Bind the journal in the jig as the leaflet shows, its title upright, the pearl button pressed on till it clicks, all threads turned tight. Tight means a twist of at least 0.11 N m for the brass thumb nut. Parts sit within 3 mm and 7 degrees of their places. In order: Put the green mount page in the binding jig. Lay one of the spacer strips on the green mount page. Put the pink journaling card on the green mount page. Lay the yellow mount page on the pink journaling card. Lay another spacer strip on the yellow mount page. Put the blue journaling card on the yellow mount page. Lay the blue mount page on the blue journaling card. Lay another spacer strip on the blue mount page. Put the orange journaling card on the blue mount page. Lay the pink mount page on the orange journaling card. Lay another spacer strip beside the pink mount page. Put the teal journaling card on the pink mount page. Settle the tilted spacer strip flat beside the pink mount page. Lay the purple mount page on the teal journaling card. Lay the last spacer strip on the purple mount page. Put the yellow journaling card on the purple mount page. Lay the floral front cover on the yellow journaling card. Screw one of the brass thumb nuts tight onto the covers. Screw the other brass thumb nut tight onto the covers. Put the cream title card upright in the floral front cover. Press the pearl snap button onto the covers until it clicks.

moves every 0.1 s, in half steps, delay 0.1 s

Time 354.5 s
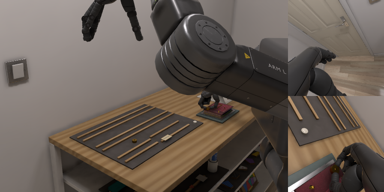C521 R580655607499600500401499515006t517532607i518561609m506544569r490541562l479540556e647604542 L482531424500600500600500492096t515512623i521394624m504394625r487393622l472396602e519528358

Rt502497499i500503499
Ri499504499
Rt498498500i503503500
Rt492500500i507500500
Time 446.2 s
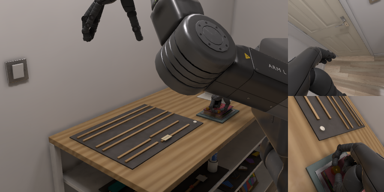C521 R592655597500600500401500515003t510534607i526560609m507544570r490541562l478541556e655606530 L482531424500600500600500492096t515512623i521394624m504394625r487393622l472396602e519528358

Rt508504497i495495497
Rt507504497i496494497
Rt506505497
Ri499493497
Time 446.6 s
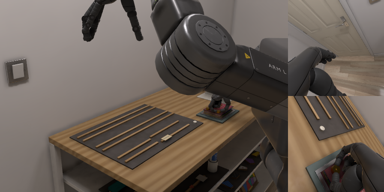C521 R592655597500600500401500515006t517532607i519562609m507544570r490541562l478541556e655606530 L482531424500600500600500492096t515512623i521394624m504394625r487393622l472396602e519528358

Rt502503498i500496498
Rt502499499i500501499
Rt501497499i499504499
hold
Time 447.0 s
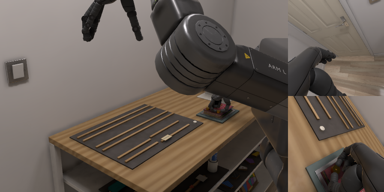C521 R592655597500600500401500515008t519531606i518563608m507544570r490541562l478541556e655606530 L482531424500600500600500492096t515512623i521394624m504394625r487393622l472396602e519528358

hold
Rt499499500i500501500
Ri501500500
Rt501500500i500500499
Rt500499501i500501500m500500503r500500502l500500501
Rt499499501m500500505r500499503l501498503
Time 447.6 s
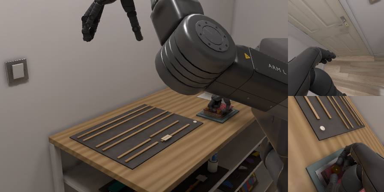C521 R592655597500600500401500515012t519528606i518566607m507544570r490541563l478541556e655606530 L482531424500600500600500492096t515512623i521394624m504394625r487393622l472396602e519528358

hold
Rt499505500i500495500r500500502l501499503
hold
Ri501495500
